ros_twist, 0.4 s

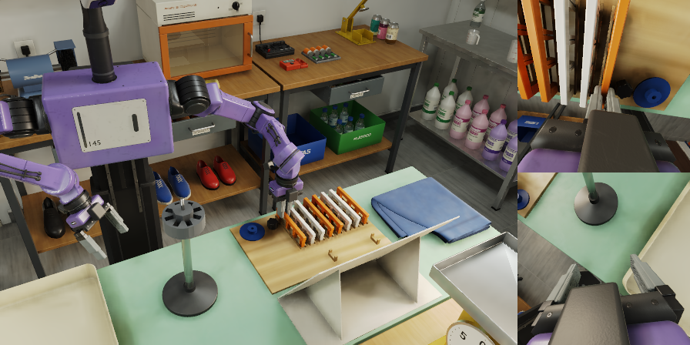R 391 -61 130, 35 44 -83, 78 -62 -1, 94. L 345 460 53, 0 0 -100, 13 -99 0, 11. Base. Camera 1311 -13 1006, -74 29 -60, 34 94 3

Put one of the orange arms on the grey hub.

right_twist: {linear: {x: 0.000, y: 0.000, z: 0.000}, angular: {x: 0.00, y: 0.00, z: 0.00}}
right_gripper: {position: 0.094}
left_twist: {linear: {x: 0.043, y: -0.007, z: 0.236}, angular: {x: 0.01, y: 0.01, z: 0.11}}
left_gripper: {position: 0.000}
cmd_vel: {linear: {x: 0.000, y: 0.000}, angular: {z: 0.000}}
